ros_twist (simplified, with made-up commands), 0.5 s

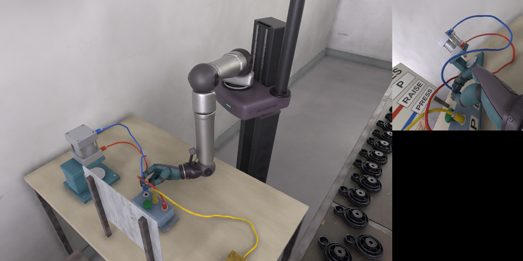R 596 246 95, 91 41 -7, 41 -91 3, 9, tips 17 33 124, 24 57 125, 8 58 125, -10 43 56, -22 42 50. Base. Camera 736 955 861, -35 -72 -60, -90 45 -1

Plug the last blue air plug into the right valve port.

twist: {linear: {x: -0.001, y: -0.001, z: -0.019}, angular: {x: 0.03, y: 0.01, z: 0.00}}
gripper: {position: 0.000}
thumb: {thumb_x: 0.000, thumb_y: 0.000, thumb_z: 0.000}
index: {index_x: 0.000, index_y: 0.000, index_z: 0.000}
middle: {middle_x: 0.000, middle_y: 0.000, middle_z: 0.000}
ring: {ring_x: 0.000, ring_y: 0.000, ring_z: 0.000}
little: {little_x: 0.000, little_y: 0.000, little_z: 0.000}
cmd_vel: {linear: {x: 0.000, y: 0.000}, angular: {z: 0.000}}
